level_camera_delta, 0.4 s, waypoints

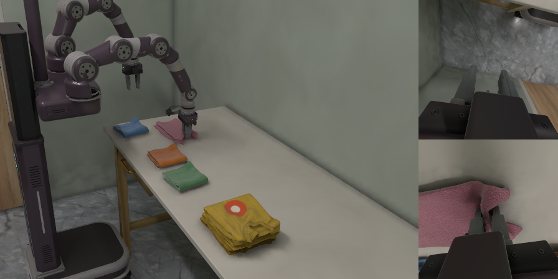R -84 851 1877, -4 99 9, 50 10 -86, 16. L -380 727 2208, 0 100 0, -87 0 -49, 40. Base. Camera 1648, 1 42 91, 100 -3 0

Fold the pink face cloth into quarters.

R496504504500500501490 L501500500 B500500500
